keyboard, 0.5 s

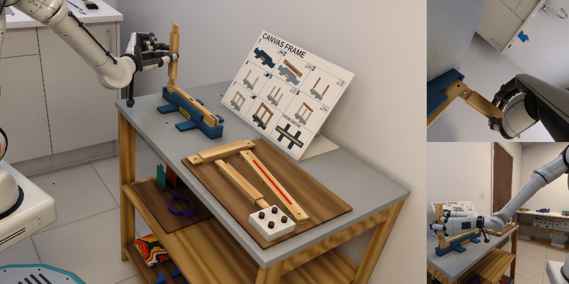R -101 493 1348, 82 -2 57, -57 1 82, 27, tips 21 42 176, 34 90 178, 8 90 177, -15 61 79, -32 60 72. Base. Camera 671, 5 52 85, 99 -10 0

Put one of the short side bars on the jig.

> d1 f13 s2 x15
